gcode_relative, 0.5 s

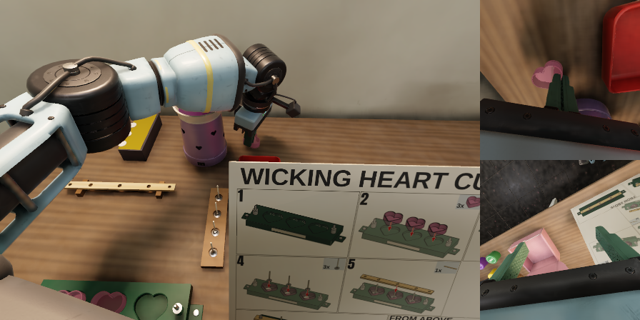R 302 -407 310, 0 0 -100, 0 100 0, 110. L 655 123 23, 4 11 -99, -98 22 -1, 1. Base. Head 16 48. Camera 211 22 451, 64 18 -74, 27 -96 0

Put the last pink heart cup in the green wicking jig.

T2 G91 G1 X-10.5 Y-16.2 Z58.0 A0.1 B-0.3 C4.8 S0.1
